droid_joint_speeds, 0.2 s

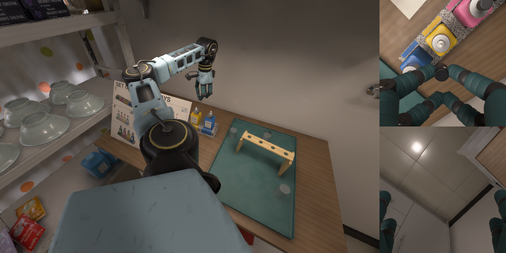R joints 123 31 -108 71 -63 99 128, 536 -188 354, 0 0 -100, 0 100 0, 112, tips 19 -66 131, 19 66 131, -19 66 131, -19 -66 131. L joints 92 108 -85 79 -92 97 69, 269 674 199, 0 0 -100, -13 99 0, 10, tips 18 12 131, 19 -14 130, -19 -5 131, -19 6 130. Torso joints 718. Base. Head 77 45. Camera 71 82 601, 15 69 -70, 98 -22 0

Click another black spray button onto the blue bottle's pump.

[0.00, 0.00, 0.00, 0.00, 0.00, -0.01, 0.00, 0.00, 0.000, 0.000, 0.000, 0.000, 0.000, 0.000, 0.000, 0.000, 0.000, 0.000, 0.000, 0.000, -0.01, -0.03, -0.07, 0.18, 0.05, -0.07, 1.72, 1.00, 0.000, 0.000, 0.000, 0.000, 0.000, 0.000, 0.000, 0.000, 0.000, 0.000, 0.000, 0.000, 0.002, 0.000, 0.000, 0.00, 0.00, 0.00]
